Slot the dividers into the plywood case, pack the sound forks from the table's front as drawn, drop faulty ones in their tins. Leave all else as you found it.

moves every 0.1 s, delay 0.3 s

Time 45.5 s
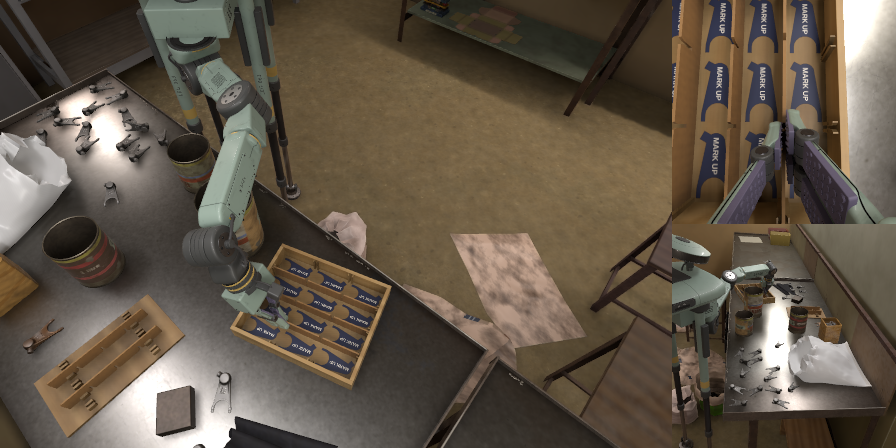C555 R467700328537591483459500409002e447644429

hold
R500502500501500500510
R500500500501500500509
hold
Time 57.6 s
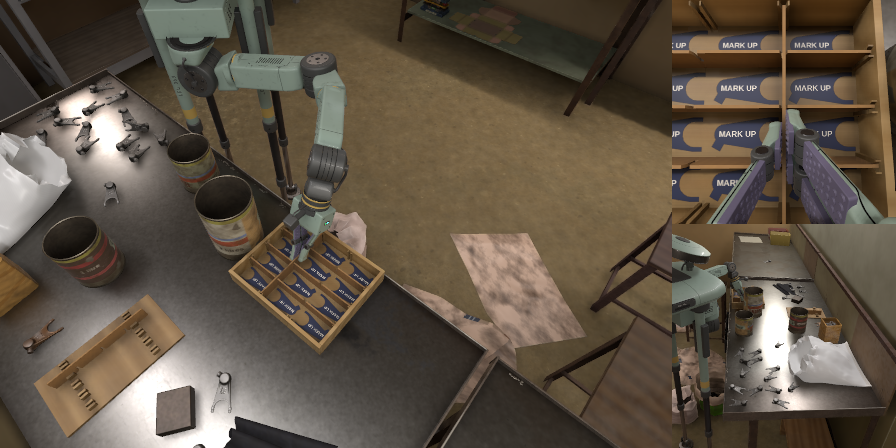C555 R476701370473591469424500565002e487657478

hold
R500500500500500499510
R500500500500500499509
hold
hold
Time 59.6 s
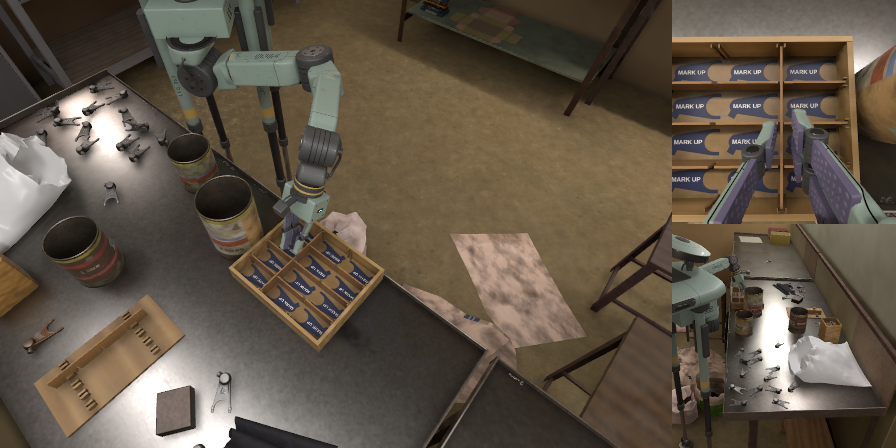C555 R472688367474592470425500566015e484649474

R462500464502500498500
R461500465501500498500
R459499467501500498500
R457498470502500498500
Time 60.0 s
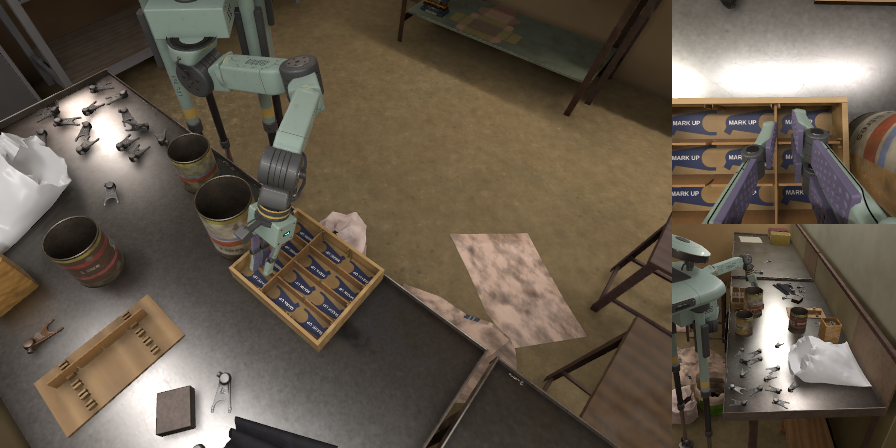C555 R456687352476594474425500566015e475646457

R456499473502500498500
R455499477501500498500
R452499481501501498500
R451499485501500498500
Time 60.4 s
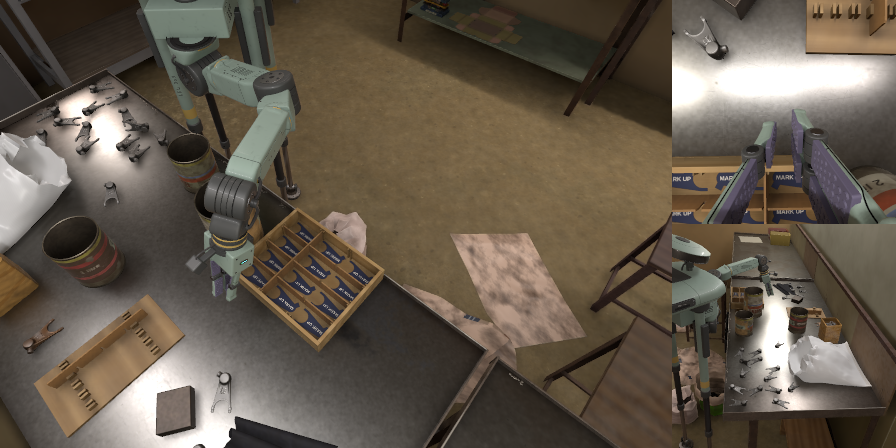C555 R438686338479595477425499567015e461645440

R449499487501500498500
R449499489502500498500
R450499491
R450501492501500499500
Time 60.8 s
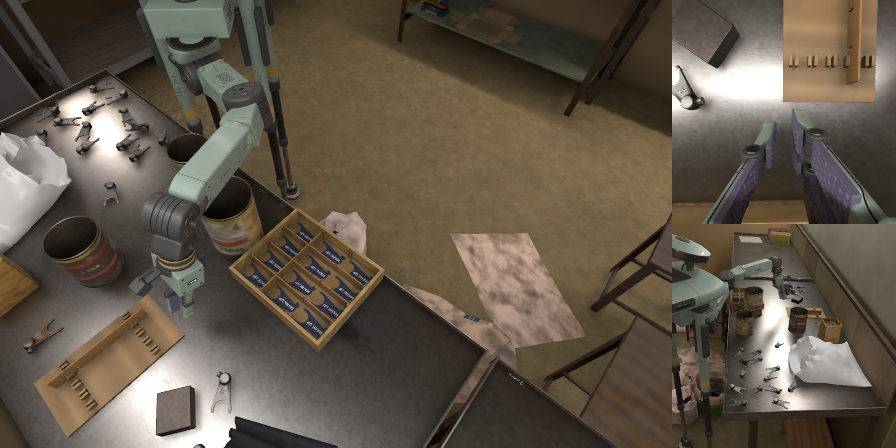C555 R417686329481596480426500567015e446644429

R451503491502501498500
R456506490
R467510490501500499500
R479511492501500499500
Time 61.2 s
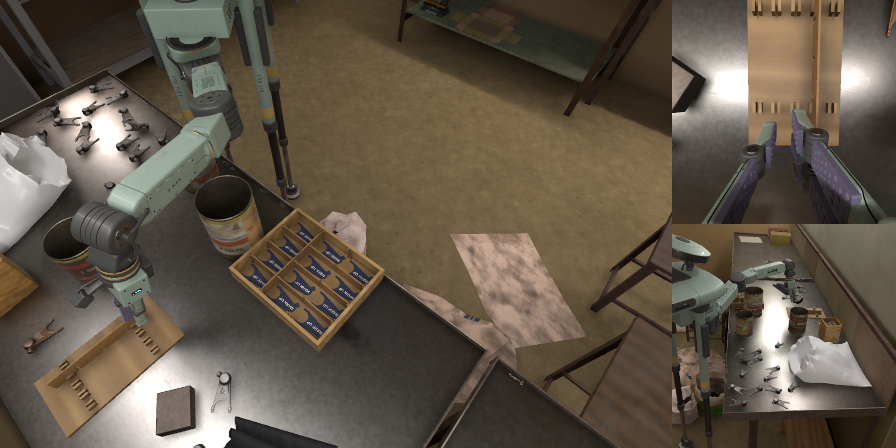C555 R395686325484597482426500567015e430644421

R487508494
R495503497
R499501499
hold
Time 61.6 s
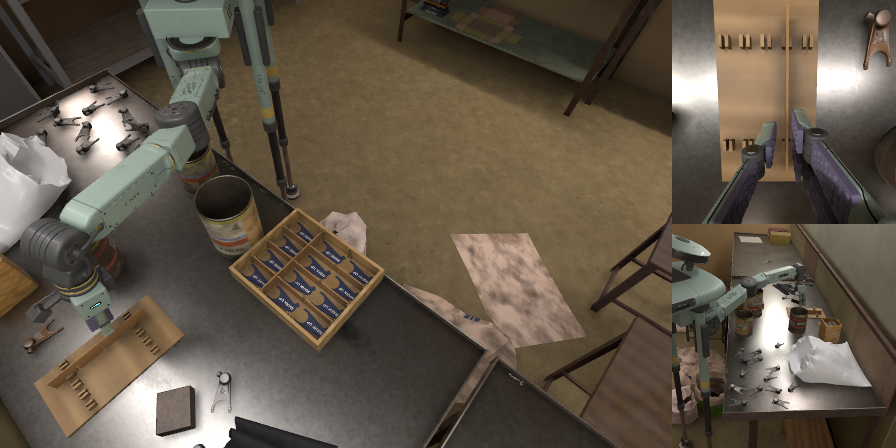C555 R380690321485598485426499568015e412647416

hold
hold
R500504500
R500510501
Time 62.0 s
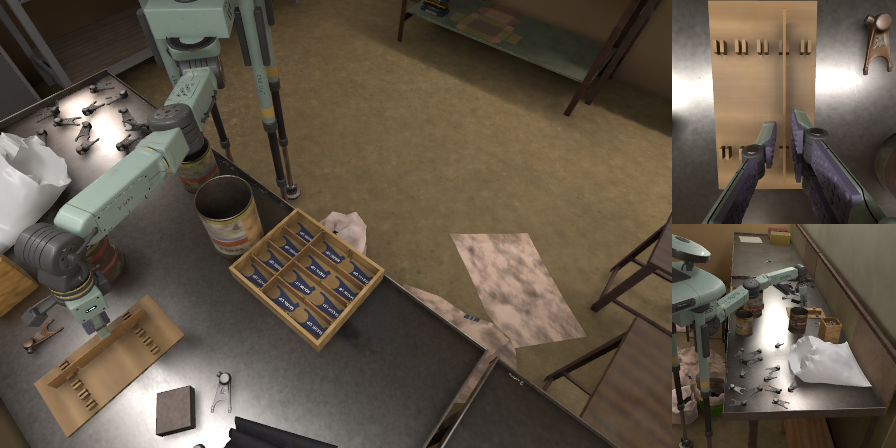C555 R379691320486598485426500568015e410648416

R501514501500499500500
R501515501
R500516500
R500515500
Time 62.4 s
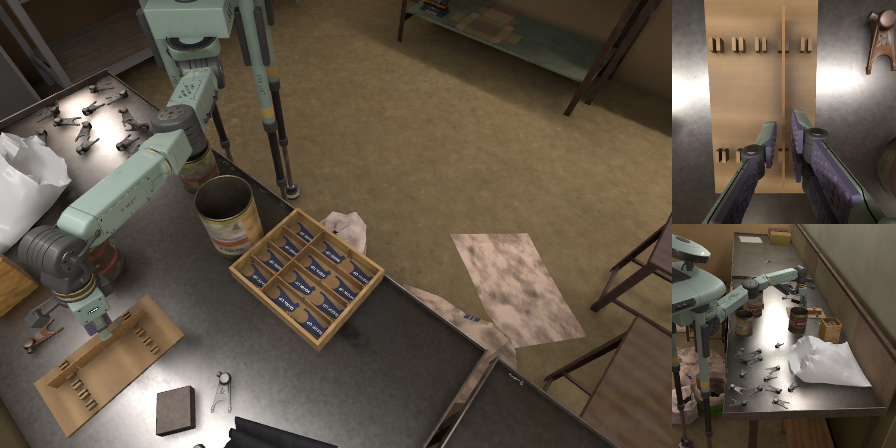C555 R379693321486598485426500568015e412648416

R500511500
R500506500
hold
R500501500
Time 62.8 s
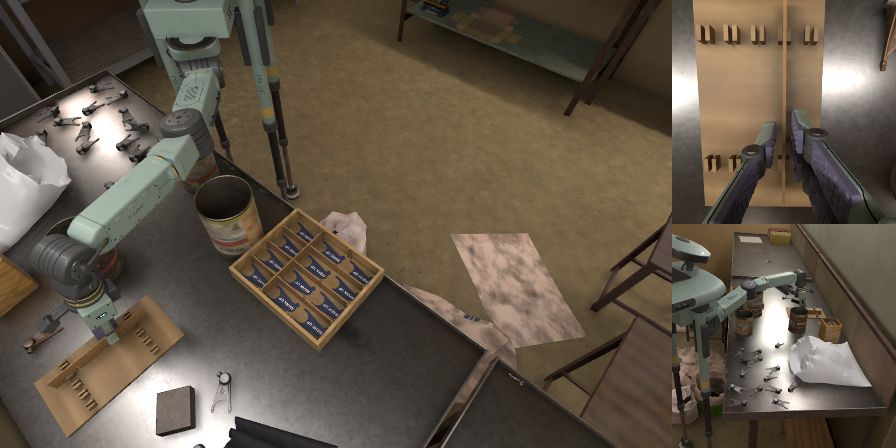C555 R379700321486598485426500567015e415651416

R500500500500500500485
hold
hold
hold
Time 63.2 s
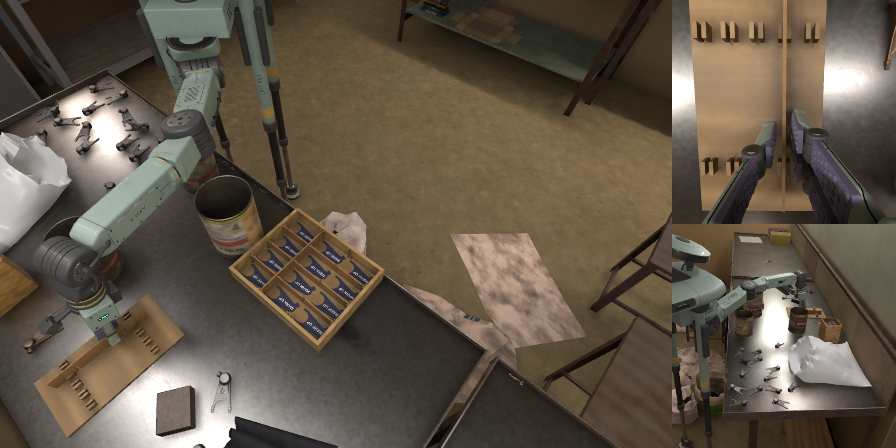C555 R379701321486598485426500567015e416652415

hold
hold
R500493500
R500485500
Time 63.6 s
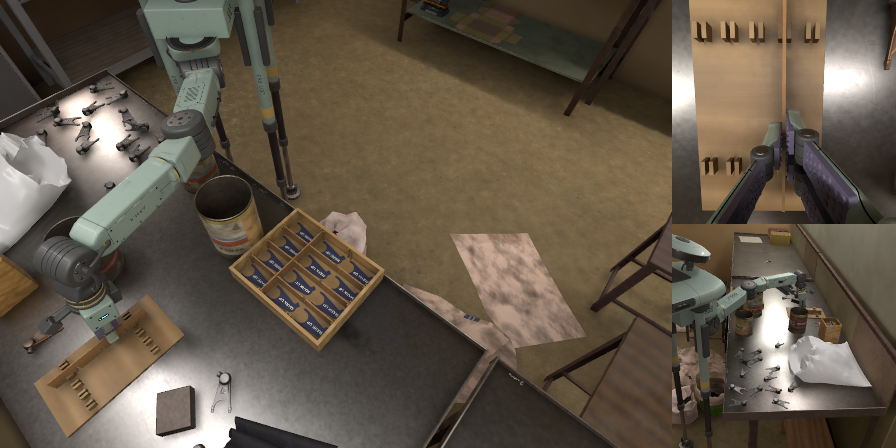C555 R379701321486598485426500567002e416652415

R500477500
R501474501
R509475503
R519478506
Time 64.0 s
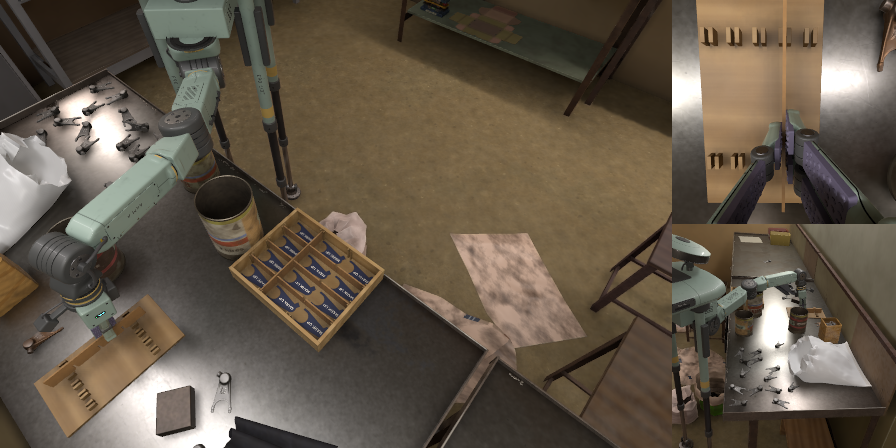C555 R379697321486598485426500567002e415651416

R534486510
R545494514
R551498516500500501500
R553499517499499501500
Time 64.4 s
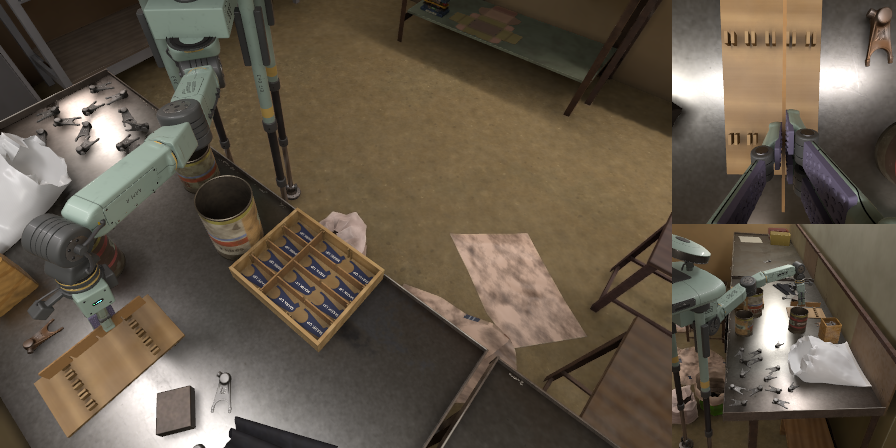C555 R385686323486598484426500567002e415646417

R551499517
R551499517
R552499516
R551499516500500501500
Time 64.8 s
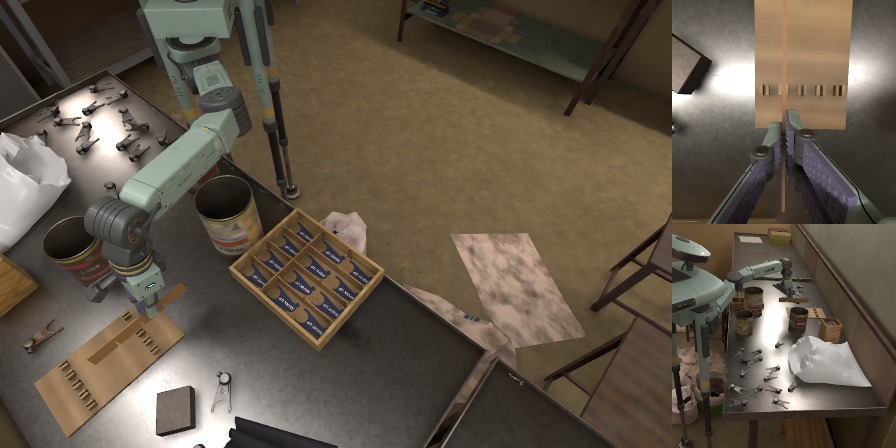C555 R407685329486597483425501566002e437643424

R552499517
R552499517
R553499516500499500500
R551499516
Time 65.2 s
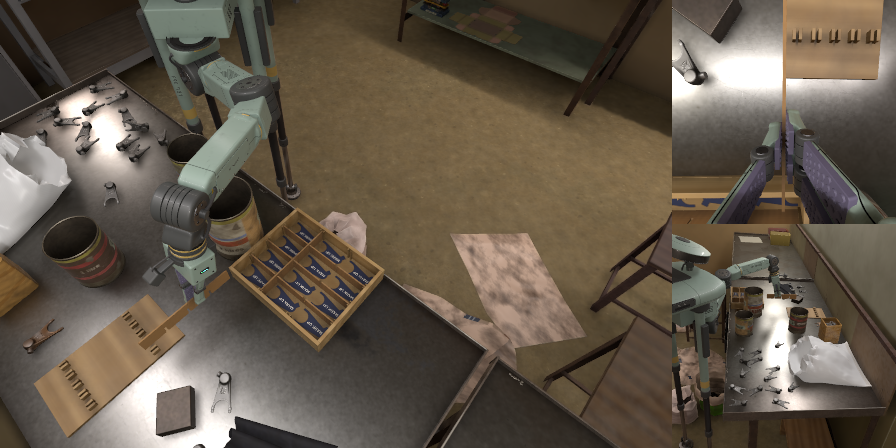C555 R429685336484597482425500566002e452643433

R553499517
R551499516
R551499516500500500500
R551500516
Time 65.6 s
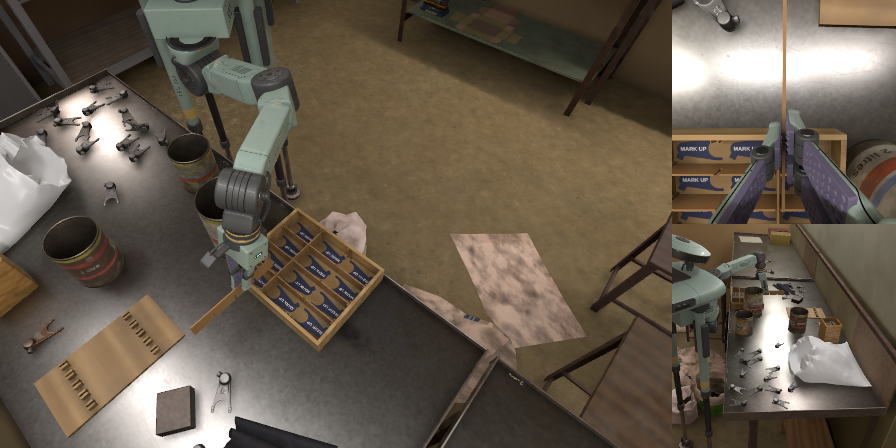C555 R452684343484597482425500566002e463644442

R550501516499499500500
R548504515
R541508513
R531511509500500500500
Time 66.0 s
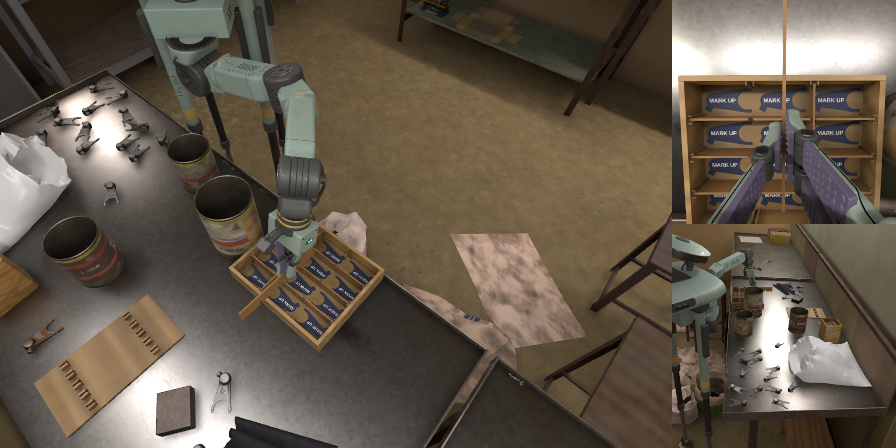C555 R475684350484597481425500566002e469645448

R519510506
R510506503
R504502501
hold
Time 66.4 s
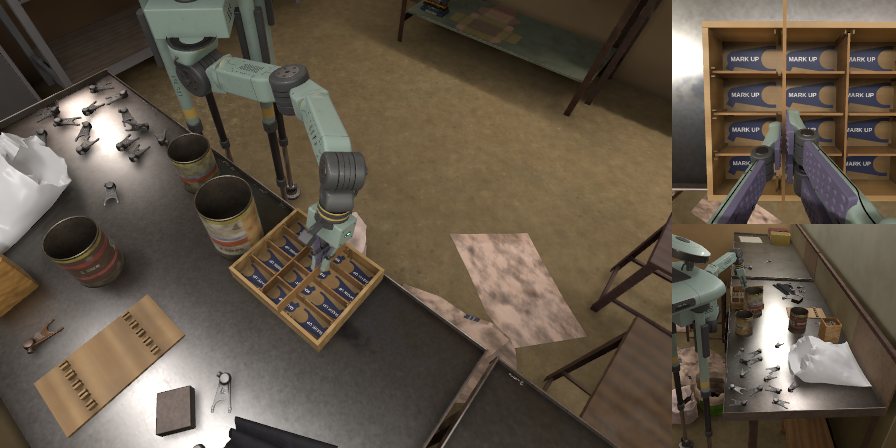C555 R491688355483597481424500565002e471647450

hold
R500505500
R501509501
R502509502
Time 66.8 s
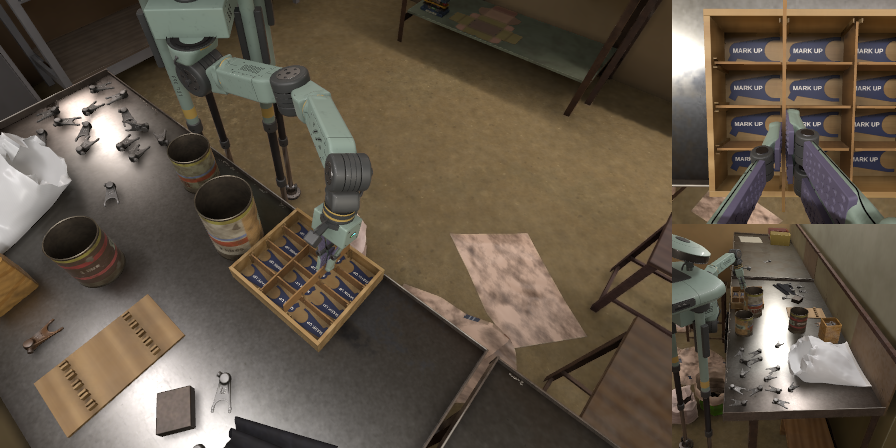C555 R493689356484597481424500565002e472648451

R503506503
R501504502501500500500
R500504500502500499500
R499503499502500498500
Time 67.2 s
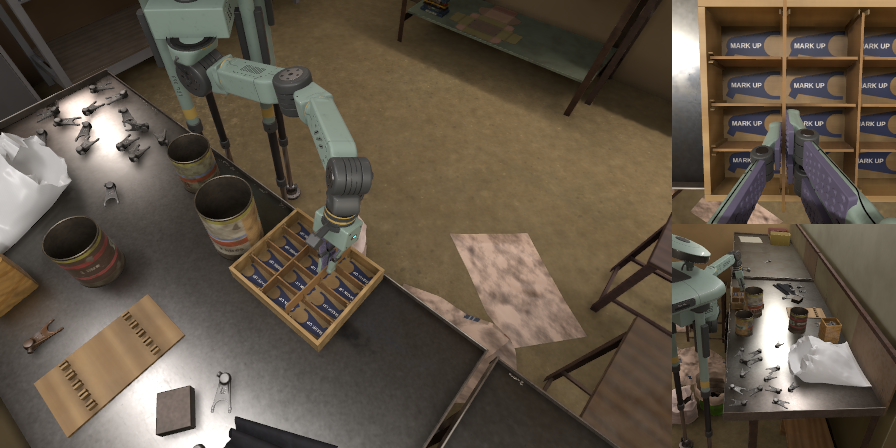C555 R493692356484597481424500565002e473650452

hold
hold
R500502500
R499505500
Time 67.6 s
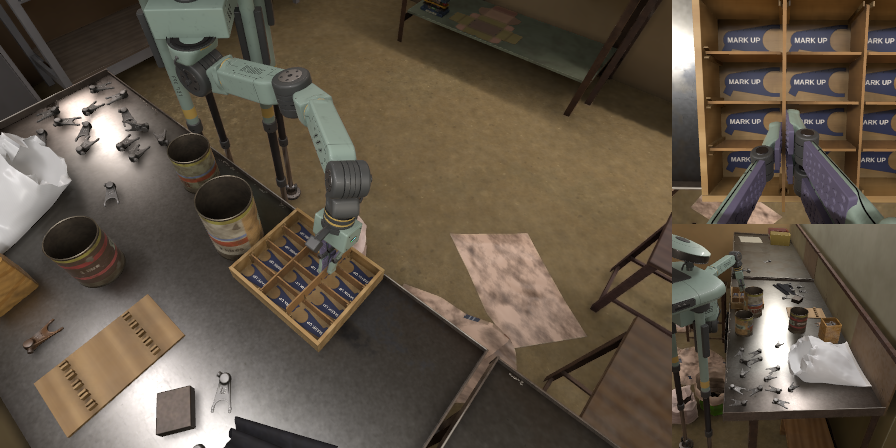C555 R493693357485597483424500565002e473650451

R499509499501500500500
R499511499
R499513499501500499500
R499514499
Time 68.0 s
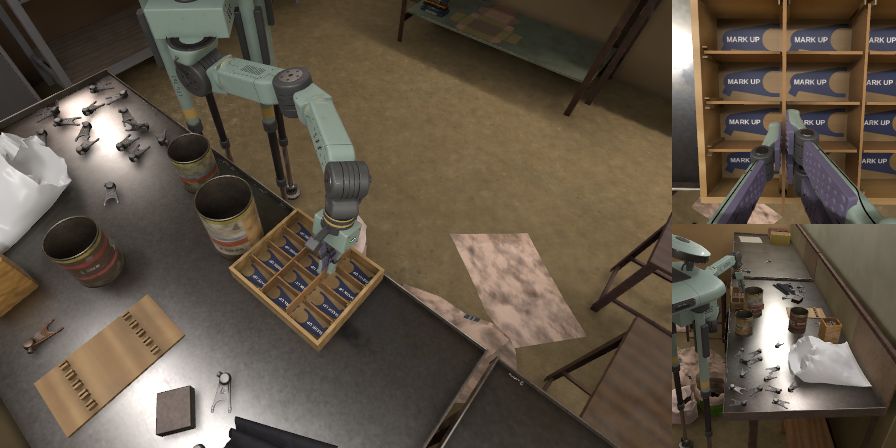C555 R493694357485597482424500565002e473650451

R500514500502500499500
R500513500
R499510500
R499507500
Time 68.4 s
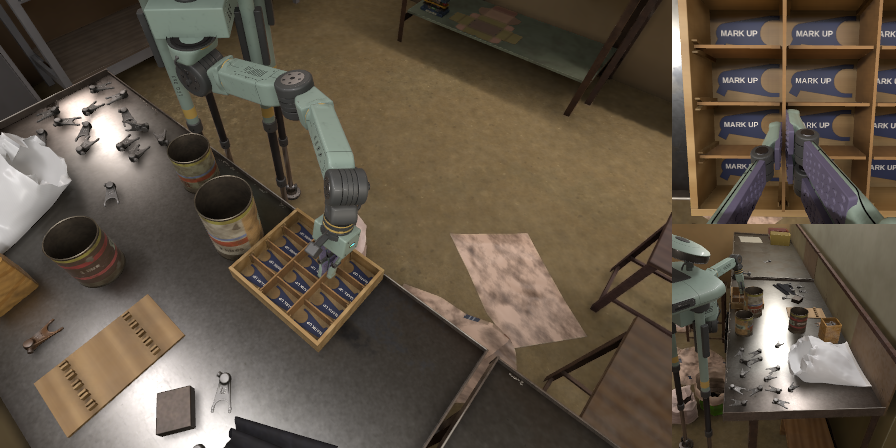C555 R493699356486598483424500565002e474653451

R500504500
hold
hold
R500502500500500500510
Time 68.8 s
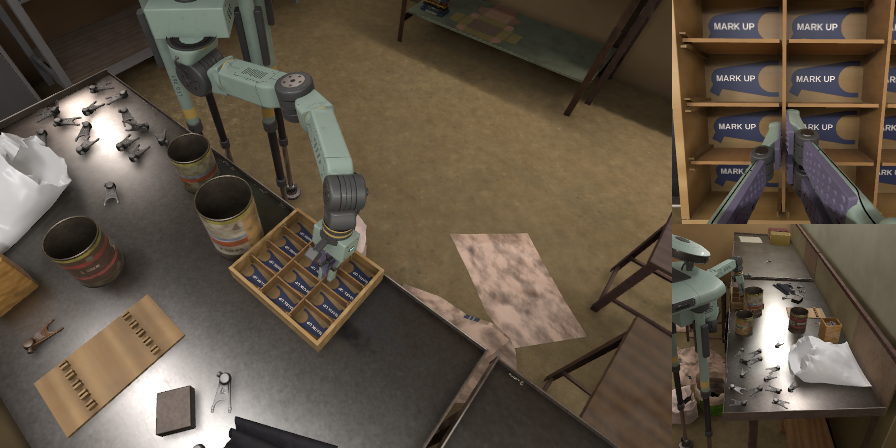C555 R493701356487598484424500565002e474654451

R500500500500500500509
hold
hold
hold
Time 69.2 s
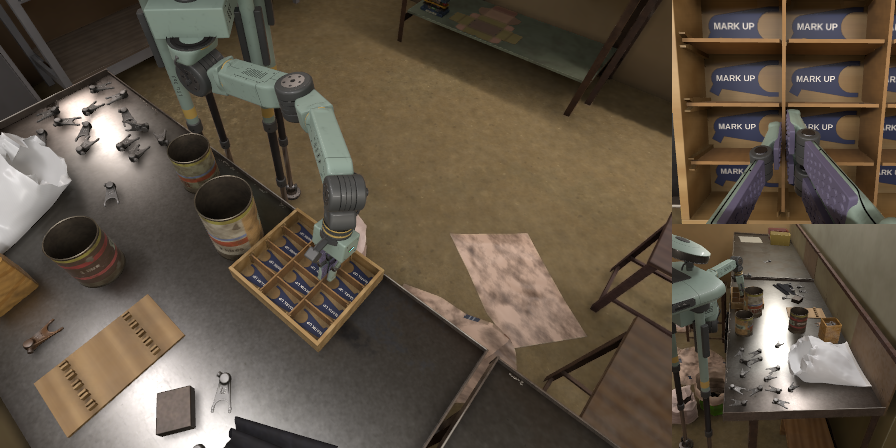C555 R493701356487598484424500565006e474654451

R500498500
R500494500
R500489500
R500483500
R498479500500501500500
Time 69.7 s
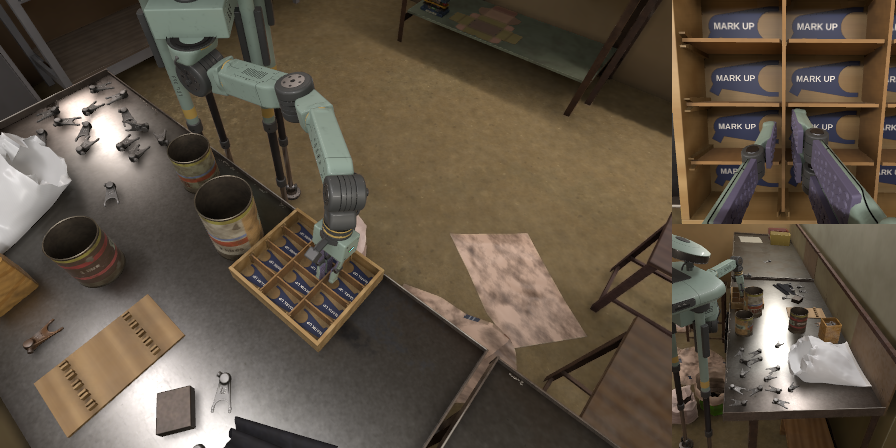C555 R493701356487598484424500565015e474654451

R491478503500504499500
R483476507500508498500e502484509
R476470512501513498500e501479512
R470463514501516498518
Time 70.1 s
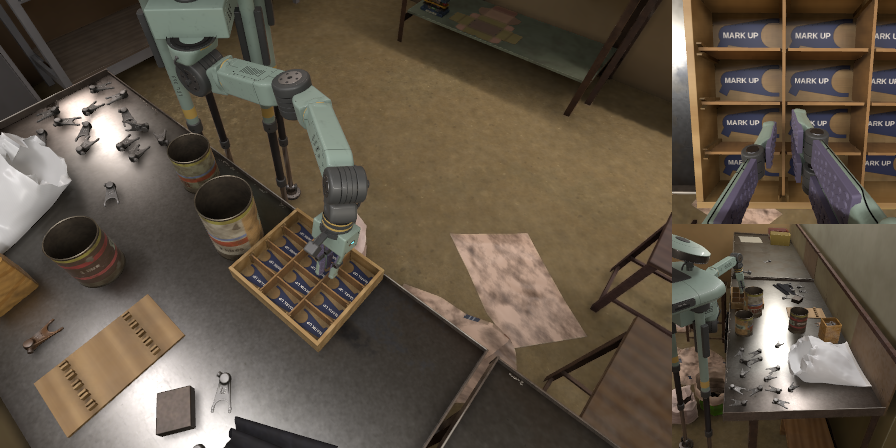C555 R493695356487598484424500565015e472650450

R468461515501516498500
R466459515501517498500
R467459515501518498500
R467461515501518498500
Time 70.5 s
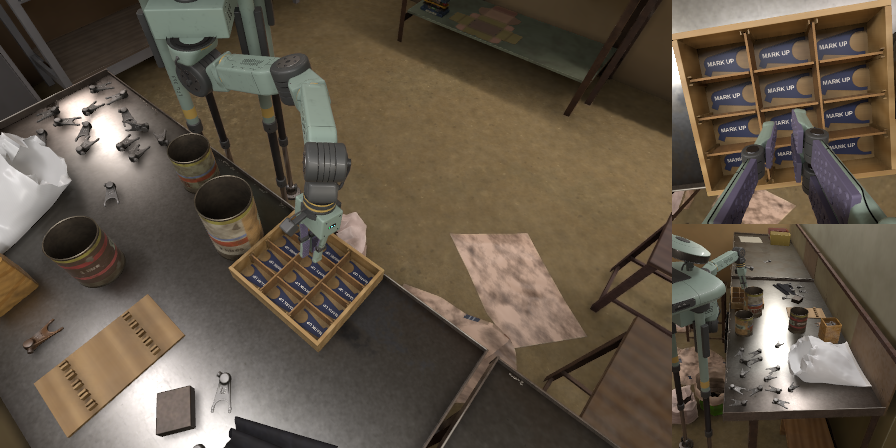C555 R483682361487598487437502577015e473642455

R463464516501518498500
R460468517502518498500
R457475519502519499500
R453482520502519499500
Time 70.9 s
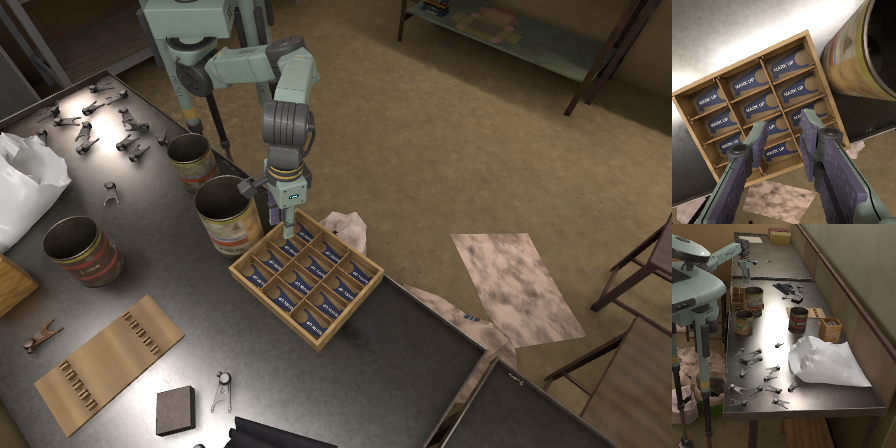C555 R469664367488599491459504591033e471633459

R452490521501518499500
R450496522501518500500
R450499522502518500500
R450501521502517500500
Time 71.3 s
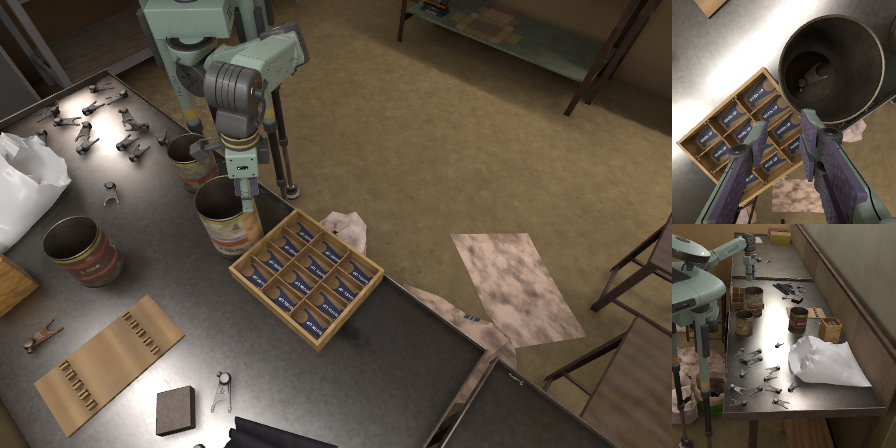C555 R447653377490599496489503599033e469625462

R450504521502517500500e496497497
R451507521502517501500e496498495
R451511522502518501500
R453515521502518501500
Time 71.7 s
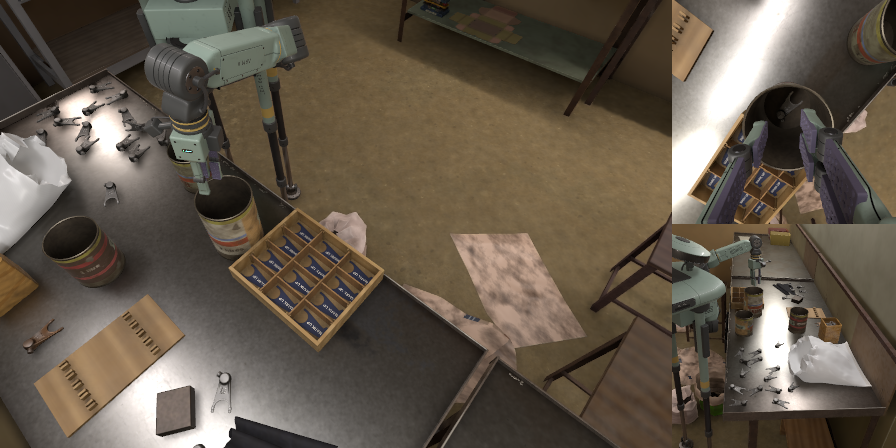C555 R429652385491600500513501599033e468625462

R454519519502518501500
R454522519502518501500
R455524520502517501500
R456524519502517502500e490508481
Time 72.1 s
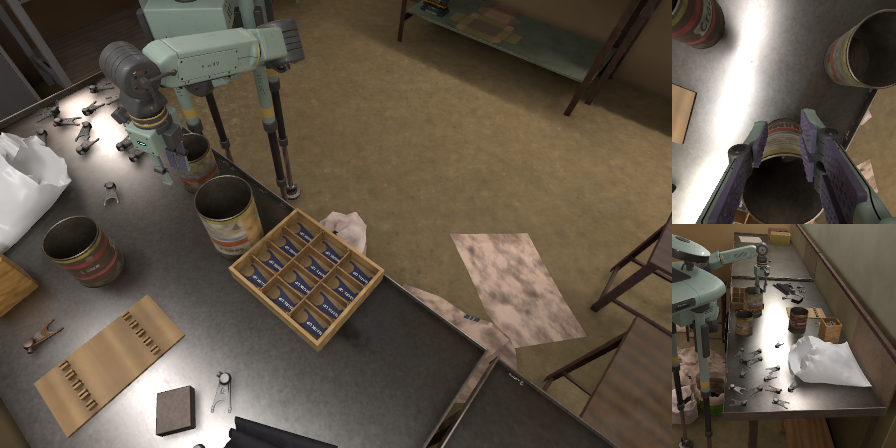C555 R408657395492600505538499592033e466625459

R456524519502517502500e488507480
R457524519501516502500
R455525519501517502500
R455525519502517502500
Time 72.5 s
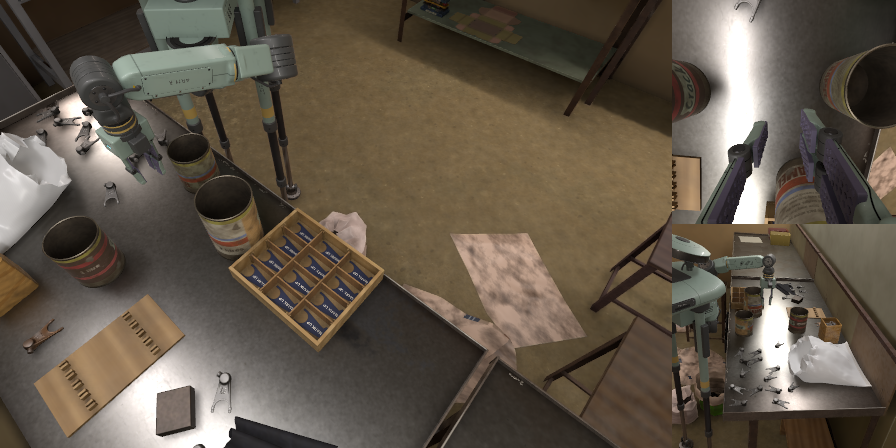C555 R388667404493599509561497579033e462628451

R457524519502517502500
R457524519502517503500
R457524519502517503500
R457523518502516503500e470510477
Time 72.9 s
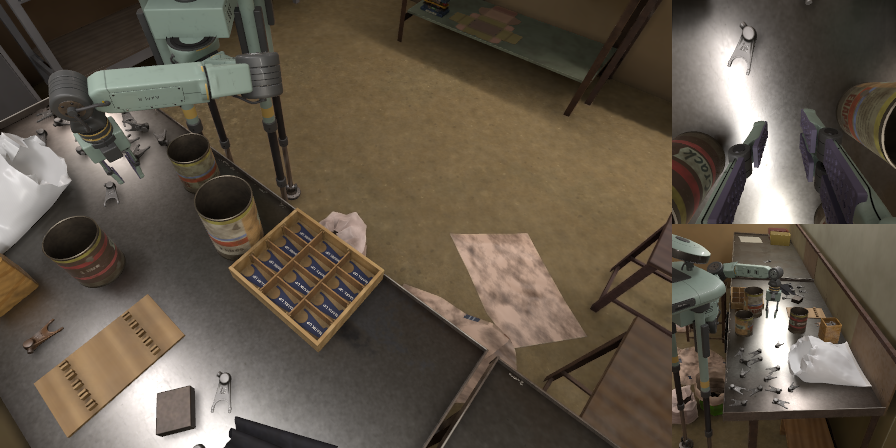C555 R369678412494599514579497561033e454632440

R464520516501514503500
R472516513501511502500
R482510508501507502500
R491505503500503501500
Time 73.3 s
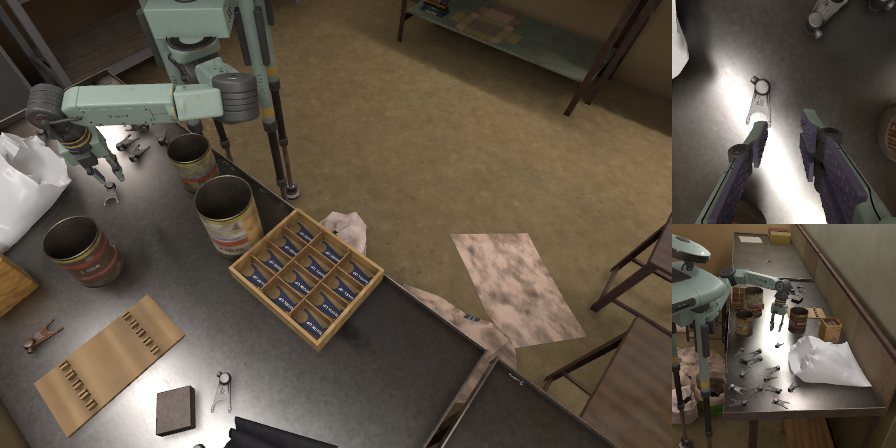C555 R350688421494598518592498539033e441637429

R496501501
hold
R500500500
hold
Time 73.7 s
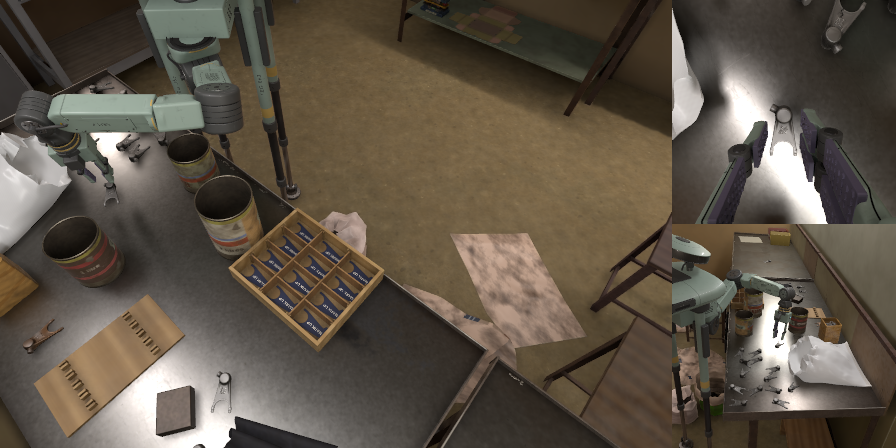C555 R341693424495598520596500527033e434640424

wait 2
R501505500
R501510501500501500500
R501514501
R500516501
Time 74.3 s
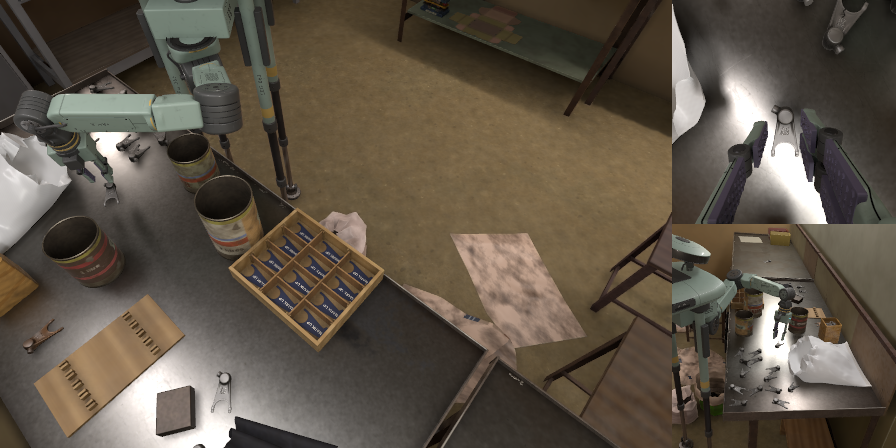C555 R341693425495598519596500528033e434640424

R500515501
R500512500
R500509500
R500505500
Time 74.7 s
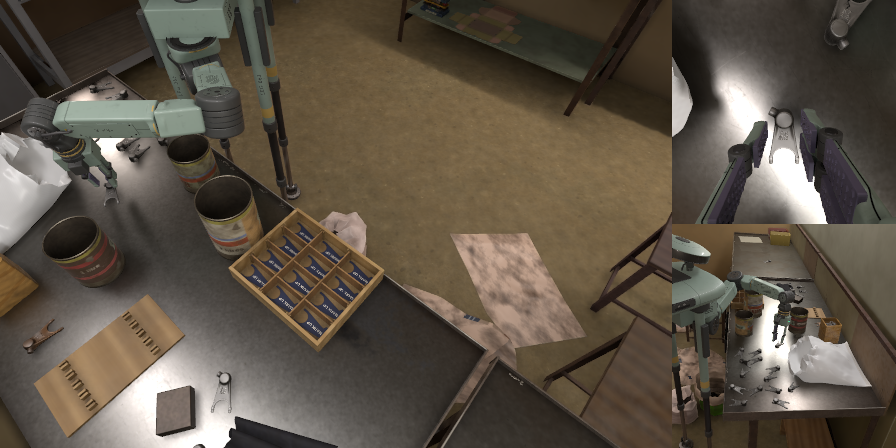C555 R341699425495598520596500527033e434642423

R500502500
hold
hold
R500500500500500500476
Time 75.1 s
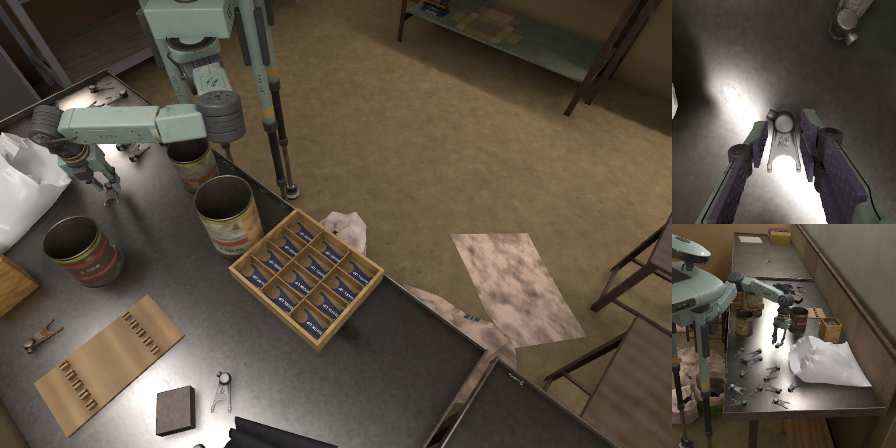C555 R341703425495598520596500527033e435644423

hold
hold
hold
hold
hold
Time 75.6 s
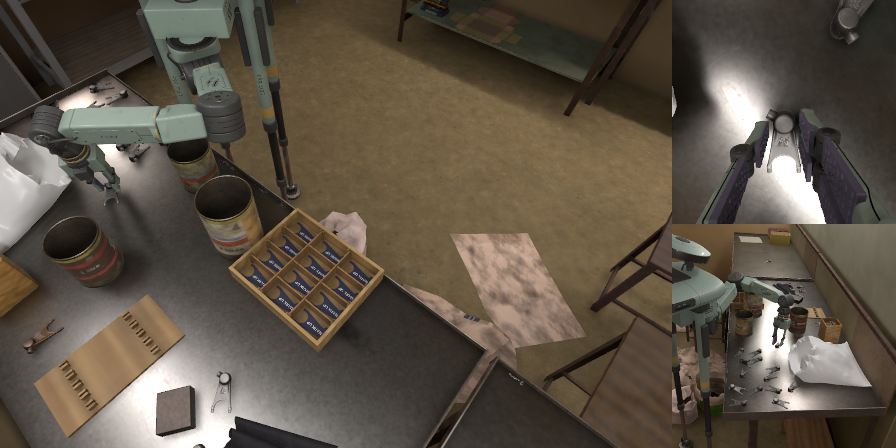C555 R341703425495598520596500527023e435644423

hold
hold
hold
hold
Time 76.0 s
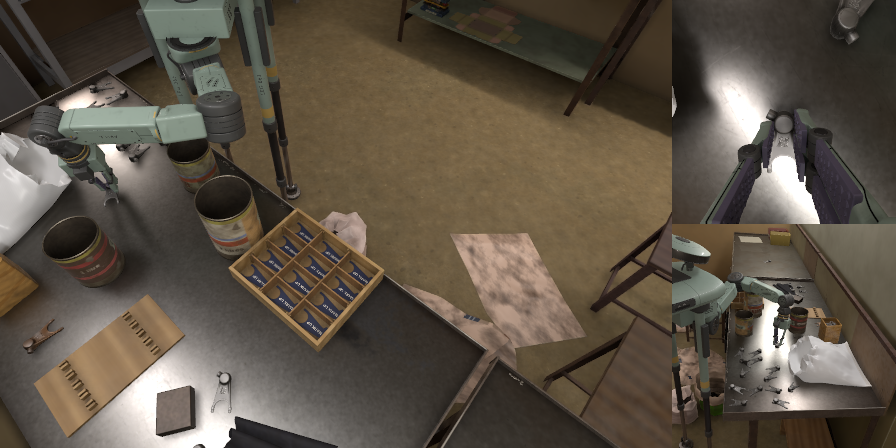C555 R341703425495598520596500527019e435644423

R500493500
R500485500
R500477500
R501473499500498500500
R505473494499490498500
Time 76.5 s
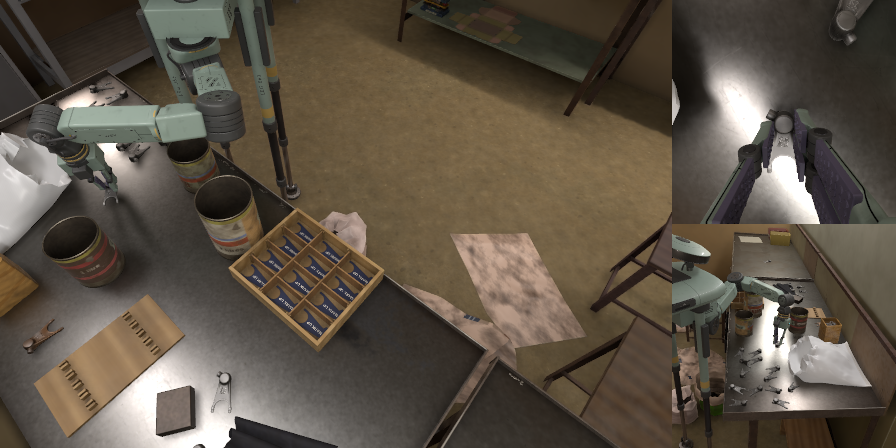C555 R341701425495598520596500527019e435644423

R511477488499480495500e506493505
R523485478499470493500e514494509
R533493469498464492500e522490515
R539497465497461492500e525498514
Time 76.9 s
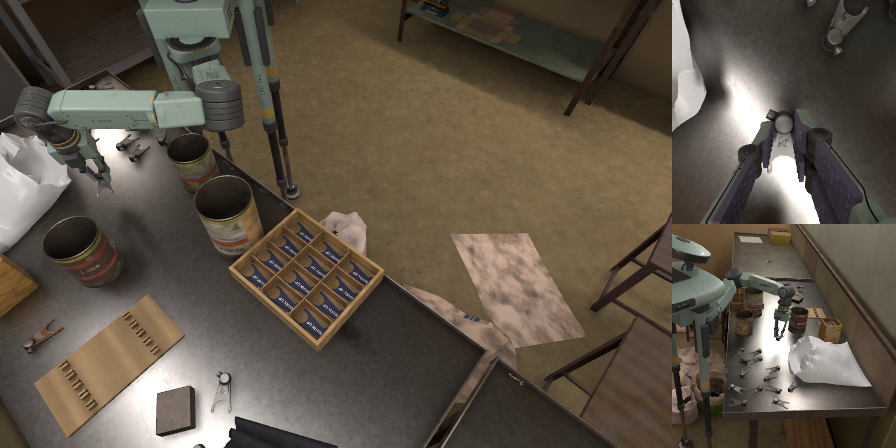C555 R343690423495598518593498537019e435638425

R540499464496460493500e523499514
R538501462496461494500
R536500461496461494500e513496511
R534500458496460494500e509502505
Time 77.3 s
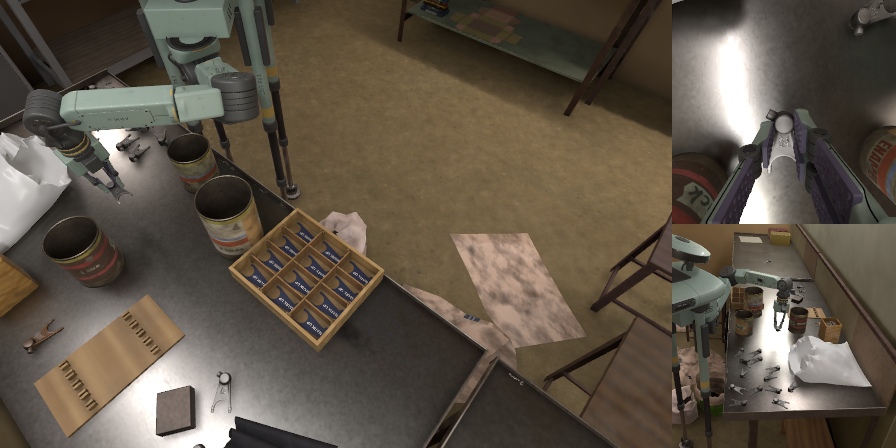C555 R357687410497599513559492580019e443637430

R531500457495460495500e505499504
R529500456495461496500
R527499454494461496500
R526500453494461497500e496506494
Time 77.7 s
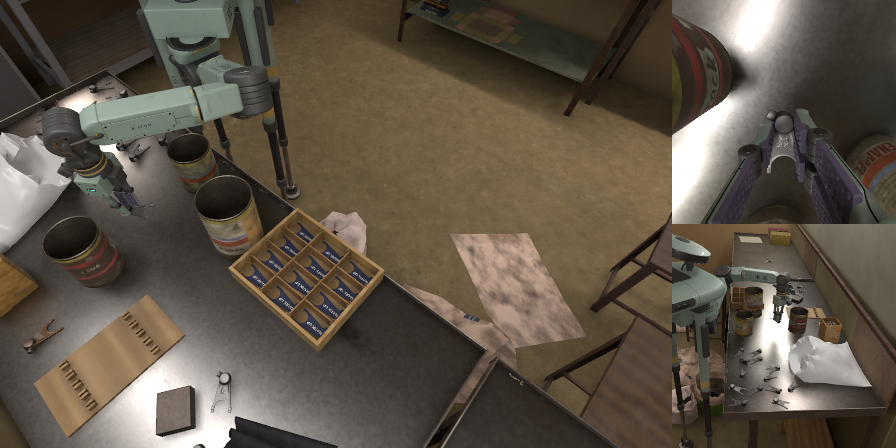C555 R373687392500600506504494600019e450636434

R525500452494461498500e494509491
R525501452494461499500
R524500453493461499500
R524500454492461500500
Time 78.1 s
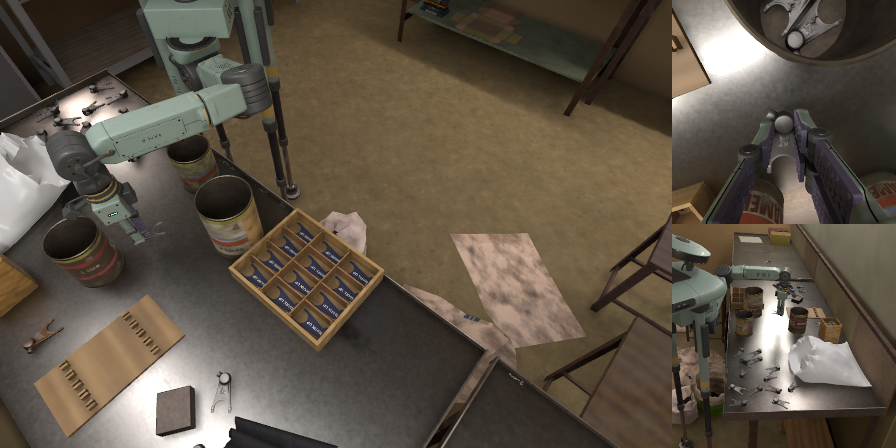C555 R384687372503600500447502585019e449635434

R525500452492461500500
R524500453493462501500
R524500452492461502500
R524500453491462502500
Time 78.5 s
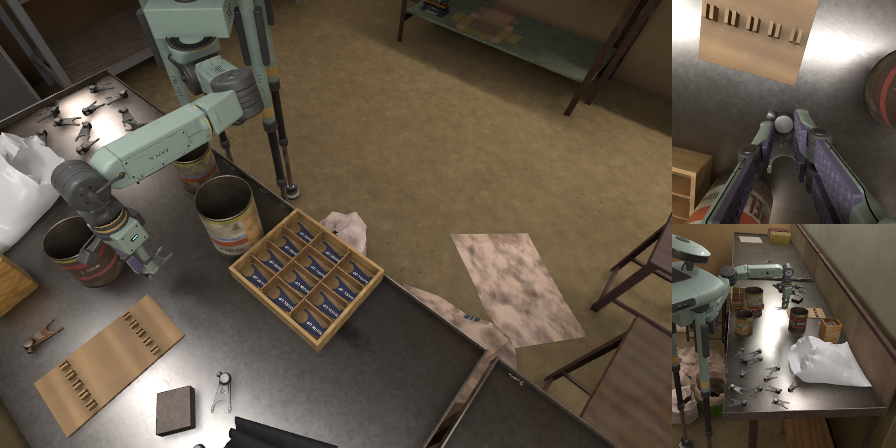C555 R395687352505600493409508540019e444636431

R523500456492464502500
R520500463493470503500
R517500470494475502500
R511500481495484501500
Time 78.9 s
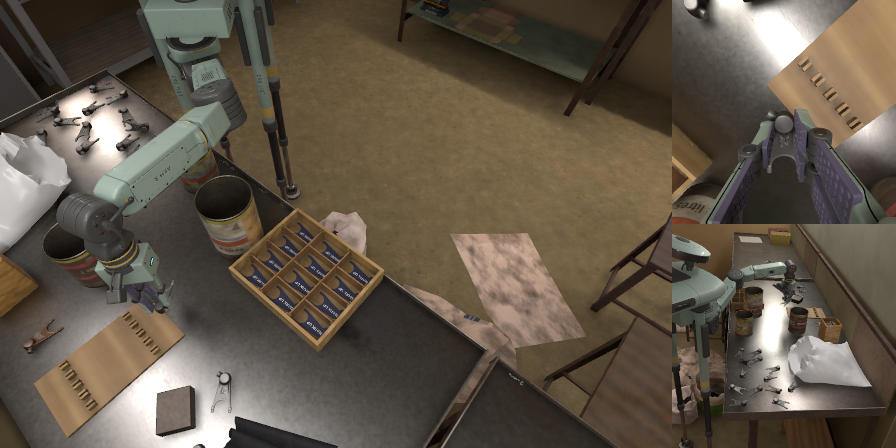C555 R407687332508599487402506483019e434639425

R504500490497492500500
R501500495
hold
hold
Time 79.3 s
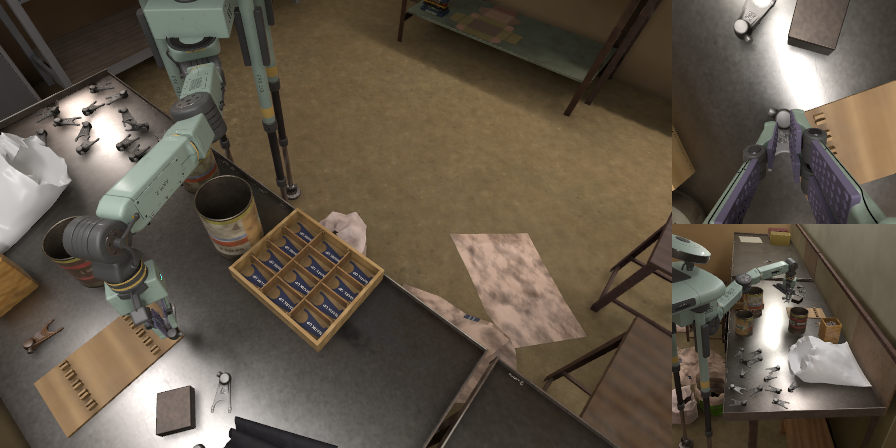C555 R413687321510598483412500452007e423643419

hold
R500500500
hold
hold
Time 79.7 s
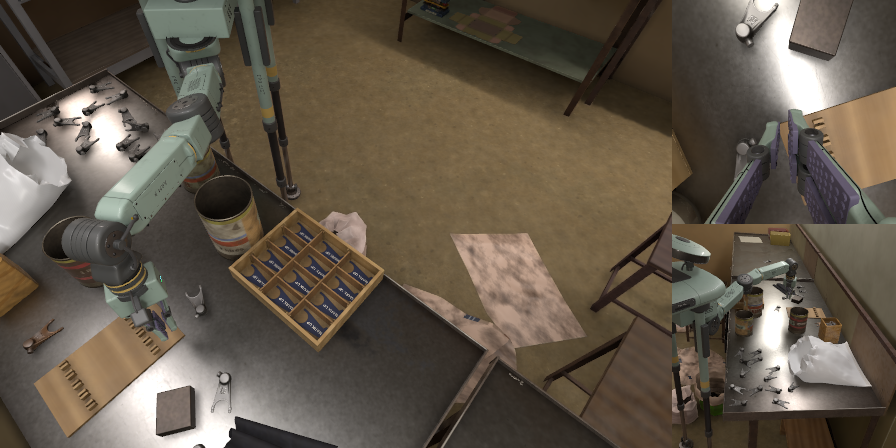C555 R413687320510598482413500451008e421644419

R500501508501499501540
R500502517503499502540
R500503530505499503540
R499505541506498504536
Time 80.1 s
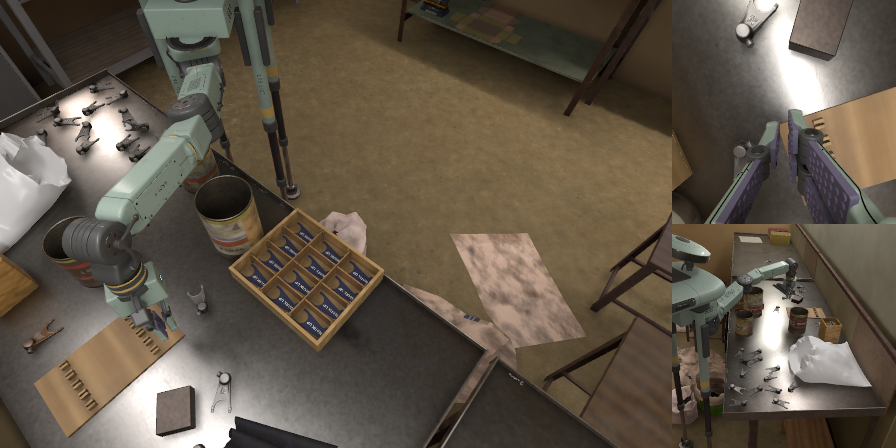C555 R413687320510598482413500451008e421644419

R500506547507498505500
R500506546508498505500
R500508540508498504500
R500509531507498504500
